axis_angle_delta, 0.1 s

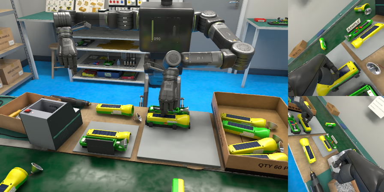R 421 -390 955, 0 0 -100, 90 43 0, 5, tips 15 33 125, 16 61 126, 7 44 74, -10 40 66, -21 39 60. L 517 11 822, 1 0 -100, -100 7 -1, 0, tips 11 -42 123, 17 -49 125, 6 -45 63, -10 -43 56, -22 -42 51. Camera 1252 3 1322, -86 -9 -50, -10 99 1

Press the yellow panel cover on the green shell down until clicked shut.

right position: 0.1 0.0 0.0; gripper: 0.4; thumb: 0.0 0.0 0.0; index: 0.0 0.0 0.0; middle: 0.0 0.0 0.0; ring: 0.0 0.0 -0.1; little: 0.0 0.0 0.0
left position: 0.0 0.2 0.7; rotation: 0.50 0.86 0.11 0.1; gripper: 0.0; thumb: 0.7 -2.6 -1.2; index: 0.5 2.5 -1.3; middle: 0.0 0.0 0.1; ring: 0.0 0.0 0.0; little: 0.0 0.0 0.0
